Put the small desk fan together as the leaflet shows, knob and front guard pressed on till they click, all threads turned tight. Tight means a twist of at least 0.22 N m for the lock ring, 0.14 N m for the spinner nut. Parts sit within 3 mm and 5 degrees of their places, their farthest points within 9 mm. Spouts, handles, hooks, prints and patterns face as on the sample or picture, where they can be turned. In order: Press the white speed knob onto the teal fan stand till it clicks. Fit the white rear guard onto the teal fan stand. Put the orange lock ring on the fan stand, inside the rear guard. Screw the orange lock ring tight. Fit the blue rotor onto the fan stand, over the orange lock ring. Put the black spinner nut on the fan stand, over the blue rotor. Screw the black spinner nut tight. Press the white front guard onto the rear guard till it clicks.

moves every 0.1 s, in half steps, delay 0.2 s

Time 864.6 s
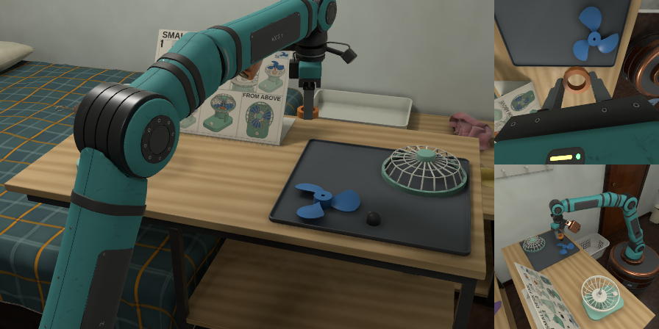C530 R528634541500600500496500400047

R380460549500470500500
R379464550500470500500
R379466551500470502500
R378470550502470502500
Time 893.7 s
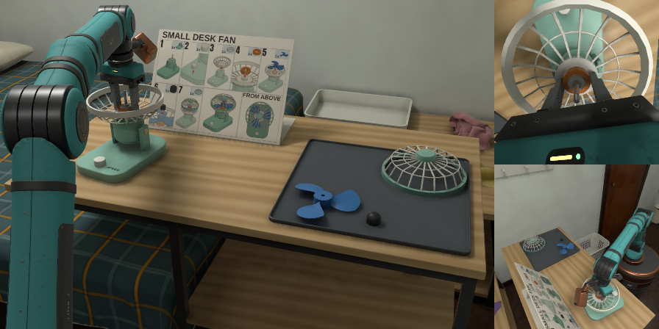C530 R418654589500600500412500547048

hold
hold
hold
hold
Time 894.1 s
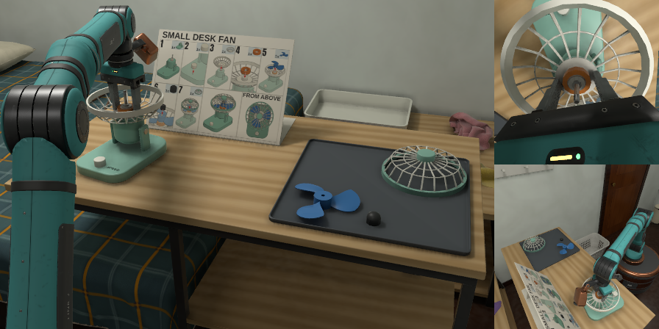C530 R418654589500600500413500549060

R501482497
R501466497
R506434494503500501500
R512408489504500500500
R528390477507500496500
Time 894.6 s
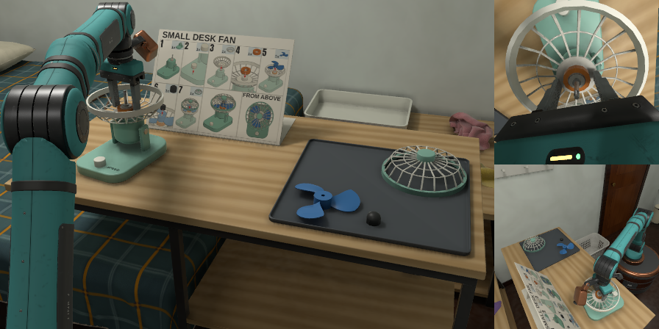C530 R418650589500600500413500549060

R546386463510498494500
R568398449514498492500
R584414436516500492500
R598436427517500489500
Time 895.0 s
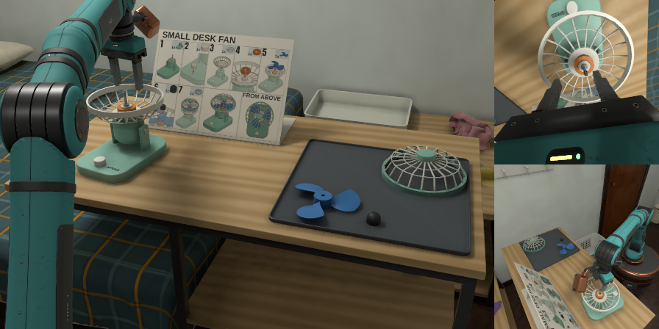C530 R425632584503600506413500549060

R603454423517500490500
R609470419517498490500
R609480418516498491500
R610492419515500490500
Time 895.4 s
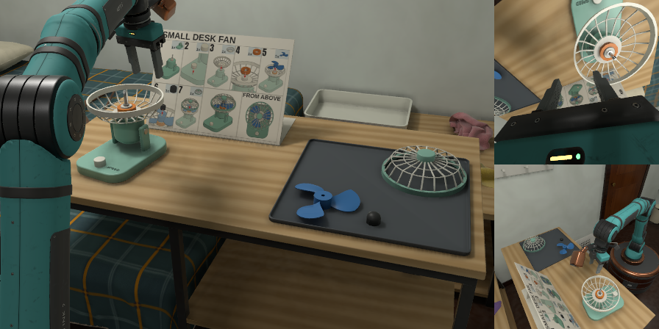C530 R442623572508598516413500549060

R611500418516500490500
R610508419518500490500
R611512419518498490500
R610516421518500489500
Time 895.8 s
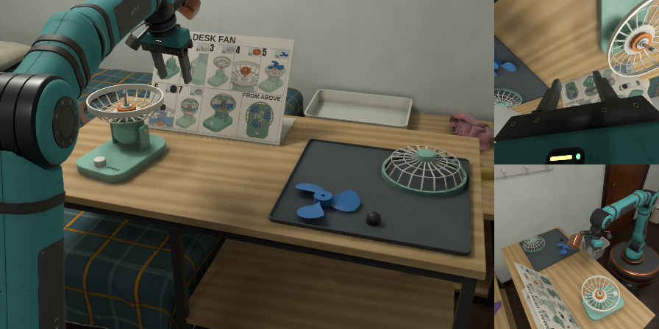C530 R461623558513596525412500548060

R612522422516500490500
R611528423516500490500
R611532425516500490500
R608536426517500491500
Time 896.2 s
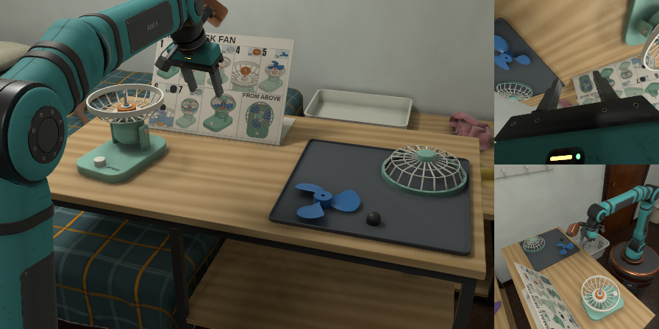C530 R480627545518592535412500548060

R607538429517500491500
R609544431517498489500
R608546433517498490500
R606552436517500490500
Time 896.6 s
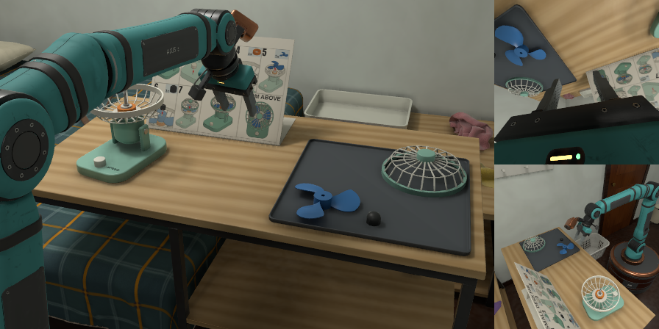C530 R499634533523587544412499547060

R605556437517500490500
R604562441515500491500
R603568446515500489500
R600576454514500492500
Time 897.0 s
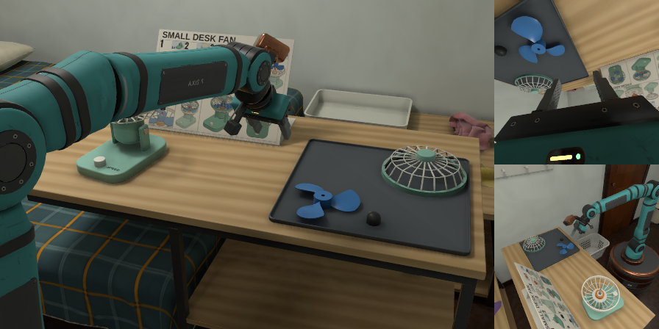C530 R517644523527581553411499546060

R595582462512500492500
R584588475508500494500
R568586490506502496500
R546572501
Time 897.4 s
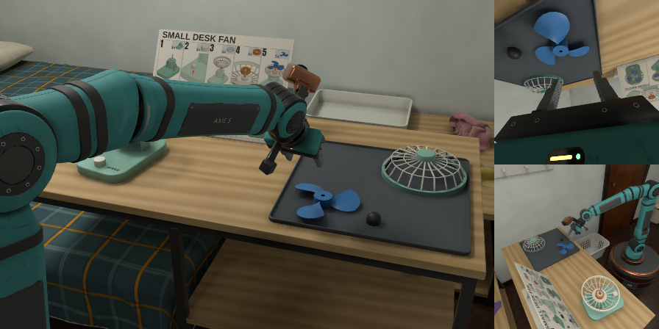C530 R534658516530575559411500546060

R526550508
R510526506
hold
hold
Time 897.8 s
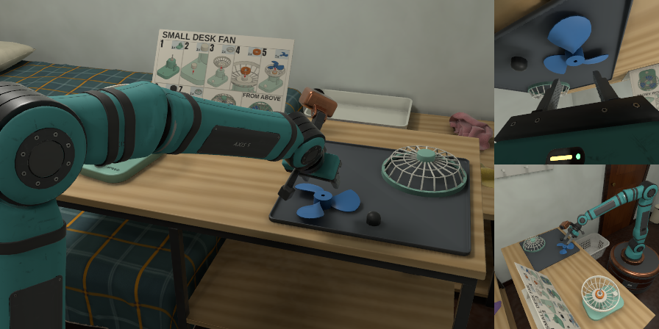C530 R541668517531574560411500546060

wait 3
R496498500
hold
R496498500
hold
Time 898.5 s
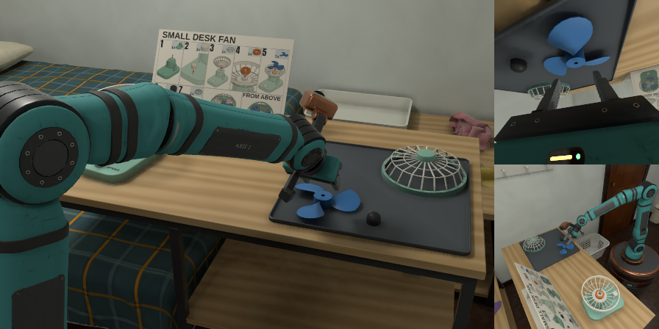C530 R540669517531574559411500547060

R498498500
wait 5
R500506506
R504518512
R508538522
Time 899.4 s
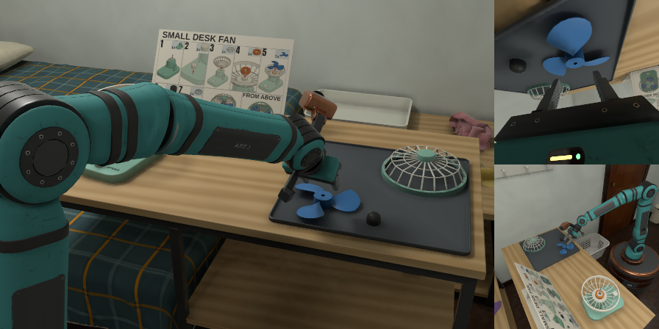C530 R540669518531574559411500547060

R512552528
R510550524
R506540514
R502522506
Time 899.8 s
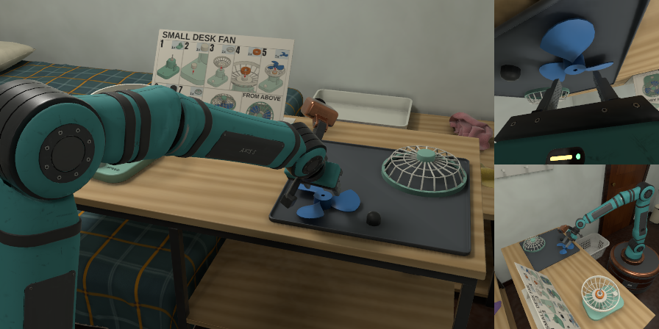C530 R542677522531574559411500547060

hold
hold
hold
R498496498500498500460
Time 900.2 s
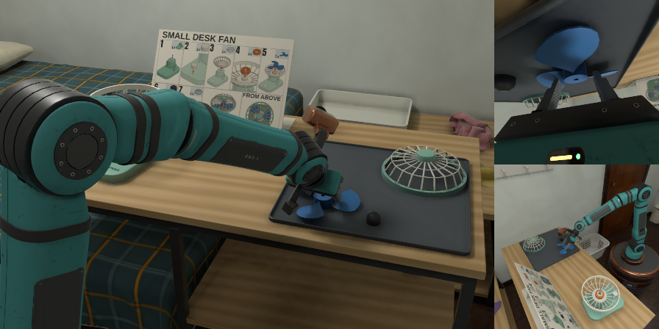C530 R543680523531574559411500547060

R498496498500498500460
R498496498500500500460
R498498500500500500490
R498498500500500500490
R498498500500500500490
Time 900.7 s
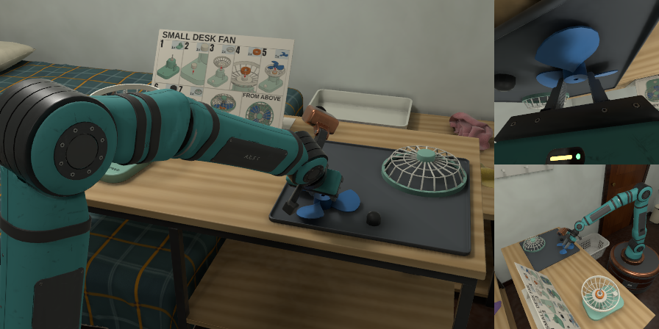C530 R543680523531574560411500546040

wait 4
R498484498
R498470500
R492440502
R482416508
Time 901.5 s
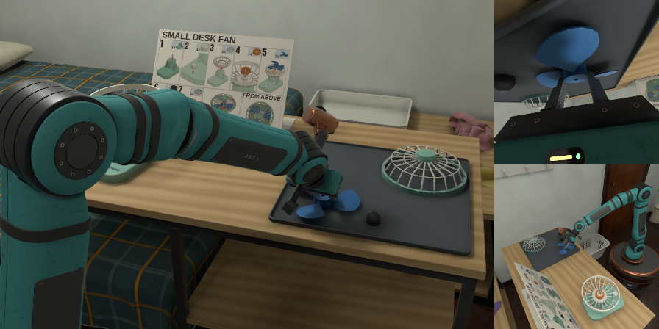C530 R543679523530574559411500546040

R466396516500502498500
R450390525
R434394533500504500500
R422400542
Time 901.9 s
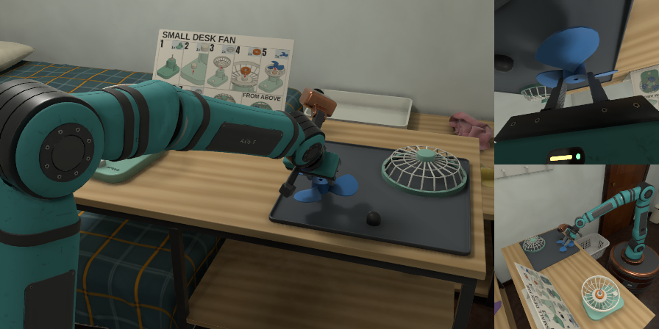C530 R539666525531575559411500547040

R414410546502504500500
R408416549
R403424551500504500500
R401430554
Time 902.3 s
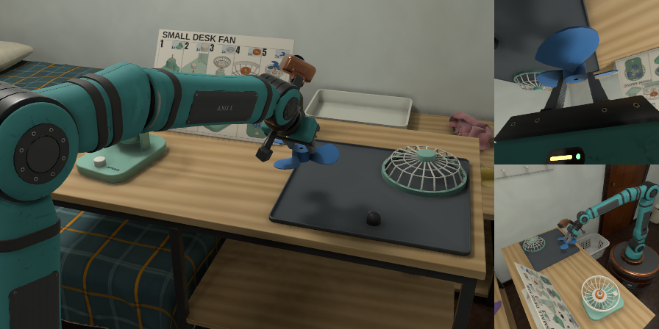C530 R526649532532574558413500549040

R397434554500502500500
R396440555502502500500
R394444556502504500500
R394448556
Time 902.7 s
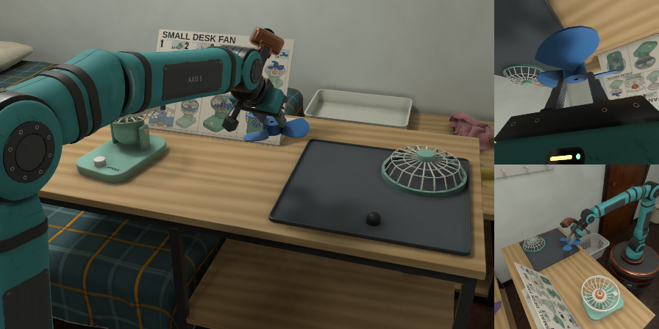C530 R509638541534575558413500550040

R392452559500504500500
R391456558
R389460558500502500500
R390462559502502500500
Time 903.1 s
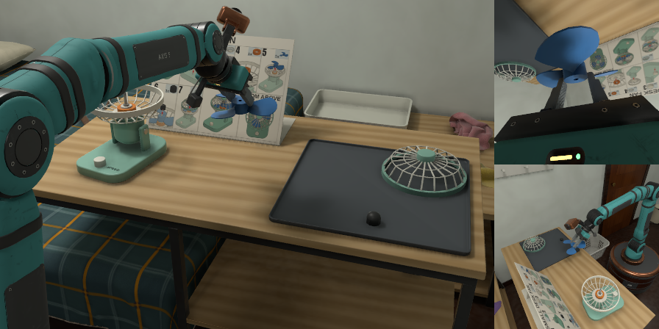C530 R491629551535574557415500552040

R388466560502504500500
R388468560
R386472559500504502500
R386476559
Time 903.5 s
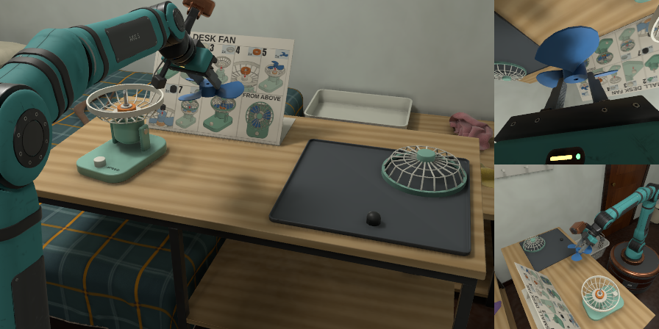C530 R472623562537574556416500554040

R387480560500502500500
R387484561502502500500
R385490562
R385498560500504500500
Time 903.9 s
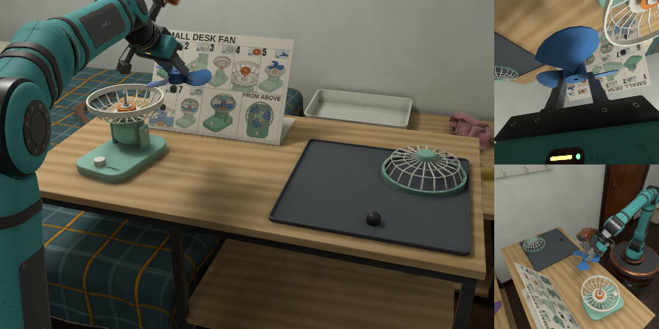C530 R452620573537574555417500556040

R386508560
R390520558
R403536552
R423550542502500502500
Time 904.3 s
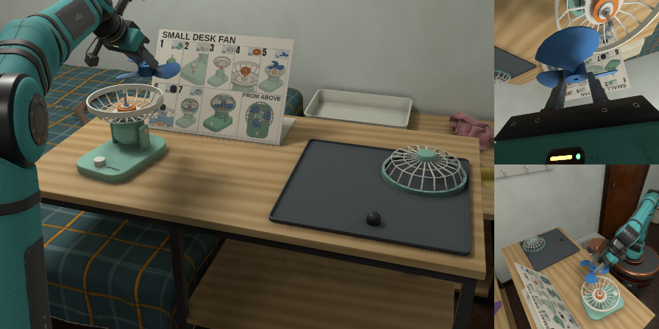C530 R432620584539574555418501557040

R451550524
R473540511
R490522501
hold
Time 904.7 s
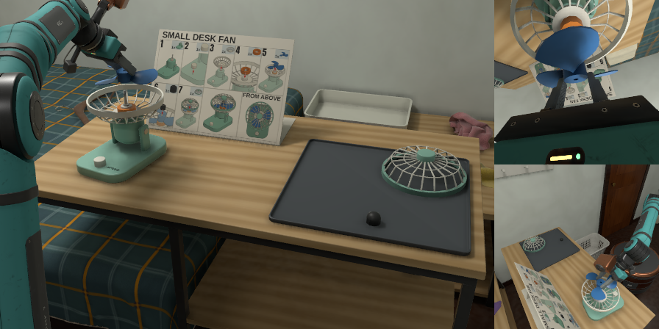C530 R420629591539574555418500557040

hold
hold
hold
hold
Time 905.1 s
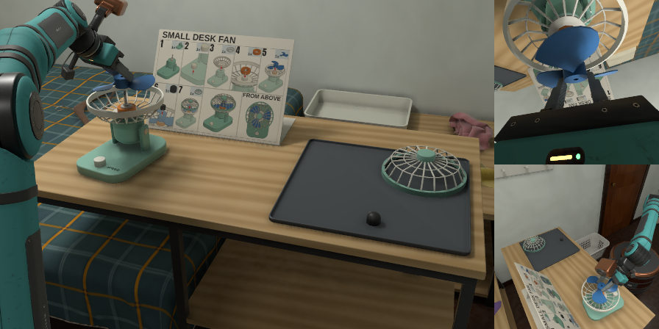C530 R419631591538574555418500557040

hold
R503496496
hold
hold
hold
R502496498
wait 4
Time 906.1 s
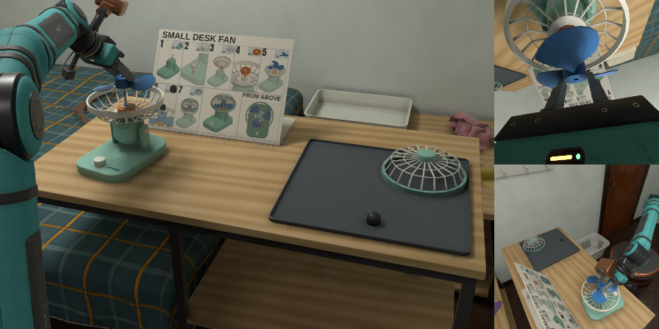C530 R419631591538574555418500557040

hold
R502504496
R500510496
R500514496500502500500
R500514498
R502512498
R502512498
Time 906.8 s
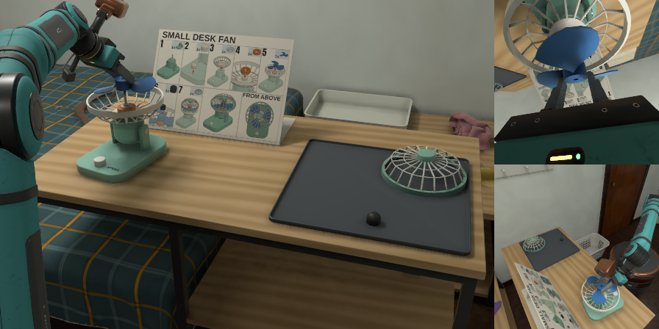C530 R419633591538574555418500558040

R502512498
R502510498
R502508500
R502504498
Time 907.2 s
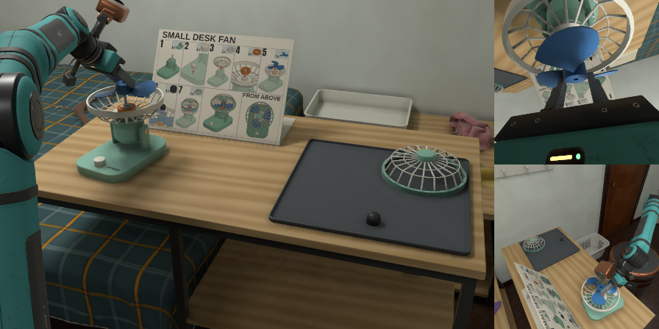C530 R419636591539574555419500558040

R502502498
R499500496
hold
R499500494
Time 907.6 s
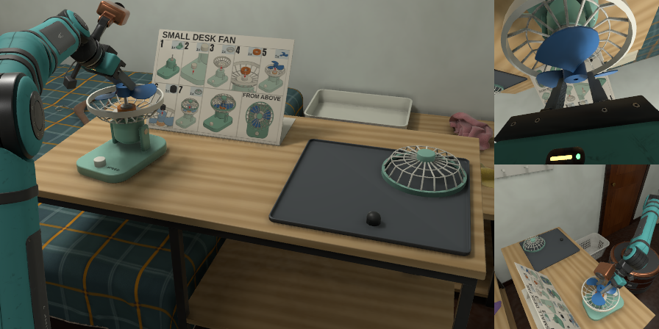C530 R419637591539574555419500558040

R499502496
R500502498
hold
hold
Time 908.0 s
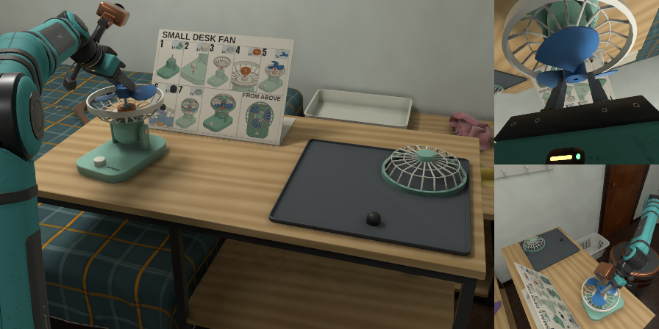C530 R419637591539574555419500558040

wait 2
R502504498
R502512498
R502520498
R499522496
